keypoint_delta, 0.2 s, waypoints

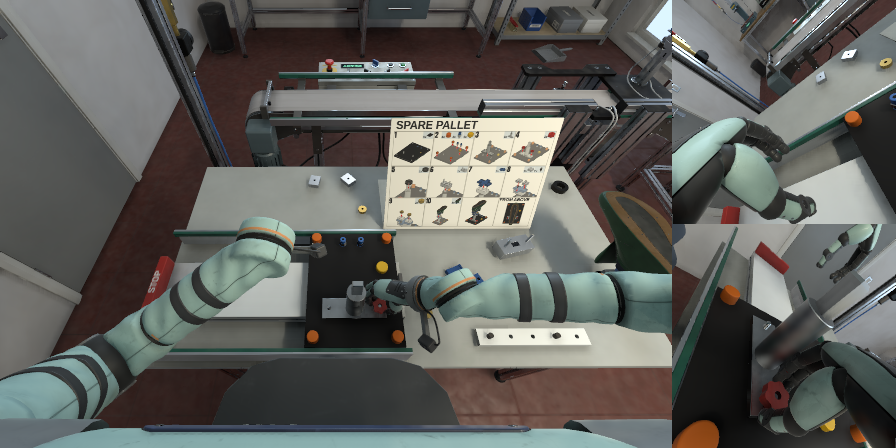R 95 628 219, -7 100 0, -83 -6 55, 27, tips 13 19 105, 20 58 105, 6 57 106. L -120 528 296, 0 100 0, 34 0 -94, 52, tips 12 -7 104, 17 -72 105, 3 -72 105. Base. Head 0 54. Camera 718, 0 82 57, 100 0 0

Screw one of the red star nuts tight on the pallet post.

R499500500485499503515502493t500506499i500497500m500497498 L500500499498499504502499496t500500500i500500500m500499500 B500500500
